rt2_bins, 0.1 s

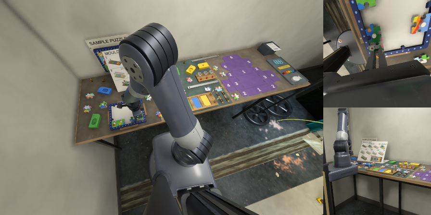R 337 252 61, 0 -1 -100, 98 19 0, 10. Base. Camera 24 145 732, 46 -7 -88, -15 -99 0

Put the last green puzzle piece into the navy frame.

0 128 128 125 128 128 128 240 128 128 128
